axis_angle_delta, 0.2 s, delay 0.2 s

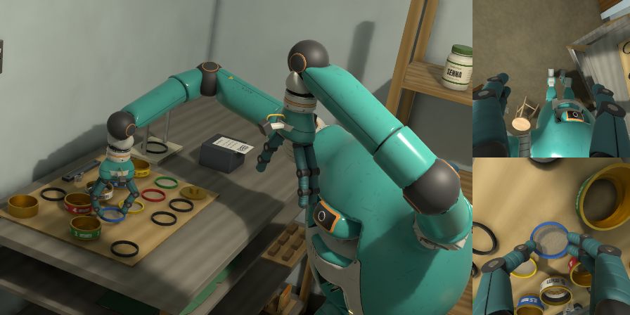R 466 -475 847, 0 -2 -100, 98 -20 0, 47, tips 0 -33 145, 12 32 146, -12 32 147. L 424 121 1205, 0 0 -100, 0 -100 0, 126, tips 0 75 145, 12 -74 147, -12 -74 147. Base. Camera 1266 1095 1774, -55 -74 -39, -83 54 15

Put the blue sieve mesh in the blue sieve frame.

right position: -3.3 -5.6 3.6; rotation: -0.07 -1.00 0.00 0.1; gripper: 3.3; thumb: 0.0 0.5 -0.1; index: 0.0 -0.4 -0.1; middle: 0.0 -0.4 -0.1
left position: 0.0 0.0 0.0
base: 0.0 0.0 0.0
